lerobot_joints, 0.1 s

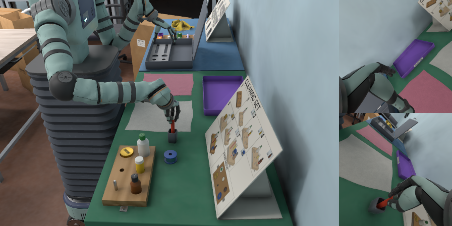R joints 22 59 -35 91 104 -59 -32, 434 -301 102, 0 0 -100, 51 86 0, 5, tips 13 30 104, 20 45 106, 5 50 105. L joints 12 -5 -10 137 45 -144 62, 373 156 255, 0 0 -100, -100 0 0, 81, tips 13 10 103, 18 -89 104, 3 -90 105. Torso joints 357. Base. Camera 522 -1268 763, -8 84 -54, 100 7 -4
{"right_j1.pos": 21.9, "right_j2.pos": 58.9, "right_j3.pos": -35.2, "right_j4.pos": 90.6, "right_j5.pos": 103.6, "right_j6.pos": -58.6, "right_j7.pos": -31.7, "right_grip.pos": 6, "right_thumb_x.pos": 12.8, "right_thumb_y.pos": 29.8, "right_thumb_z.pos": 104.1, "right_index_x.pos": 20.3, "right_index_y.pos": 45.2, "right_index_z.pos": 105.9, "right_middle_x.pos": 5.1, "right_middle_y.pos": 49.9, "right_middle_z.pos": 105.3, "left_j1.pos": 12.0, "left_j2.pos": -5.3, "left_j3.pos": -10.5, "left_j4.pos": 136.9, "left_j5.pos": 44.5, "left_j6.pos": -143.6, "left_j7.pos": 62.4, "left_grip.pos": 100, "left_thumb_x.pos": 12.7, "left_thumb_y.pos": 10.3, "left_thumb_z.pos": 103.3, "left_index_x.pos": 17.8, "left_index_y.pos": -89.0, "left_index_z.pos": 104.3, "left_middle_x.pos": 3.4, "left_middle_y.pos": -89.5, "left_middle_z.pos": 105.3, "t1.pos": 356.9, "forward.pos": 0.0, "left.pos": 0.0, "turn_left.pos": 0.0}

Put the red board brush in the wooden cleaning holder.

{"right_j1.pos": 22.1, "right_j2.pos": 59.4, "right_j3.pos": -35.2, "right_j4.pos": 91.2, "right_j5.pos": 103.9, "right_j6.pos": -58.9, "right_j7.pos": -31.1, "right_grip.pos": 0, "right_thumb_x.pos": 13.6, "right_thumb_y.pos": 40.8, "right_thumb_z.pos": 100.4, "right_index_x.pos": 18.7, "right_index_y.pos": 39.1, "right_index_z.pos": 103.8, "right_middle_x.pos": 5.1, "right_middle_y.pos": 44.2, "right_middle_z.pos": 102.5, "left_j1.pos": 12.0, "left_j2.pos": -5.3, "left_j3.pos": -10.5, "left_j4.pos": 136.9, "left_j5.pos": 44.5, "left_j6.pos": -143.6, "left_j7.pos": 62.4, "left_grip.pos": 100, "left_thumb_x.pos": 12.7, "left_thumb_y.pos": 10.3, "left_thumb_z.pos": 103.3, "left_index_x.pos": 17.8, "left_index_y.pos": -89.0, "left_index_z.pos": 104.3, "left_middle_x.pos": 3.4, "left_middle_y.pos": -89.5, "left_middle_z.pos": 105.3, "t1.pos": 356.9, "forward.pos": 0.0, "left.pos": 0.0, "turn_left.pos": 0.0}
